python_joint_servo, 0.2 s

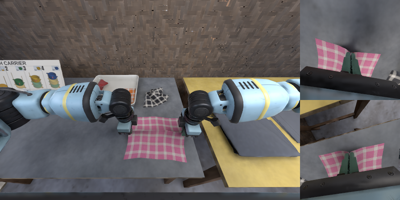R joints 127 39 -116 120 87 -69 -9, 421 -165 849, 0 0 -100, -100 3 0, 2. L joints 111 31 -97 113 81 -83 -9, 432 99 849, 0 0 -100, 100 -3 0, 2. Torso joints 401. Base. Head 0 46. Camera 197 0 1307, 70 0 -72, 0 -100 0
right.servo_j([2.218, 0.685, -2.020, 2.087, 1.522, -1.208, -0.160])
right.gripper.move(0.002)
left.servo_j([1.944, 0.542, -1.687, 1.971, 1.419, -1.446, -0.155])
left.gripper.move(0.002)
torso.move(0.401)
base.move(0.000, 0.000, 0.000)
head.move(0.001, 0.799)

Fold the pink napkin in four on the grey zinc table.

right.servo_j([2.243, 0.684, -1.993, 2.076, 1.565, -1.236, -0.183])
right.gripper.move(0.001)
left.servo_j([1.970, 0.549, -1.661, 1.967, 1.458, -1.473, -0.168])
left.gripper.move(0.000)
